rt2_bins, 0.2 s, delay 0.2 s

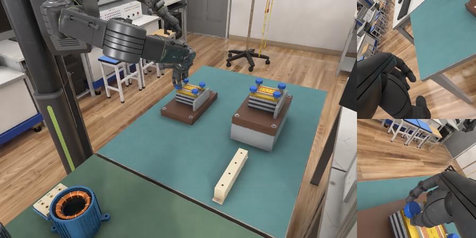R 435 -133 109, -1 0 -100, 1 100 0, 3, tips 2 28 105, 25 50 105, 5 38 59, -8 34 53, -17 33 48. L 453 289 181, 0 0 -100, -93 38 0, 16, tips 14 -20 90, 14 -59 92, 5 -36 62, -8 -34 55, -18 -33 50. Base. Camera 354 -1074 617, 7 81 -58, 99 -11 -3

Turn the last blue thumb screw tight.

0 128 128 128 128 128 128 255 129 129 126 128 128 128 128 128 128 128 128 128 128 128 128 128 128 128 128 128 128 206 128 128 128 128 128 128 128 128 128 128 128 128 128 128 128 128 128 128
